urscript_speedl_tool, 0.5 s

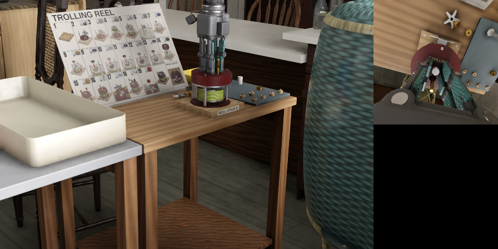R 74 346 1528, -1 100 1, 72 0 70, 25. Camera 473, 0 33 95, 100 -1 0

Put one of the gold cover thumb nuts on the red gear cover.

speedl(in_tool([-0.001, 0.001, -0.034, 0.00, 0.00, 0.00]), a=5)
rq_move(202)
